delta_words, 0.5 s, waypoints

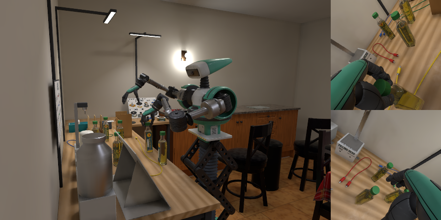R -262 190 1676, -1 100 0, -96 -1 -28, 96, tips 15 -12 123, 21 106 124, 4 106 125, -13 107 122, -28 104 102. L -117 329 1479, 0 100 1, 98 1 -20, 16, tips 15 -32 124, 25 -61 125, 7 -66 125, -10 -43 56, -22 -41 51. Base. Camera 547, 0 15 99, 100 -1 0

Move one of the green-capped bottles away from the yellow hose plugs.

R up 1 L right 45 down 17 away 29 tipaway 0 close 15t503475491i497513495m499513494r500500500l500500500 B500500500
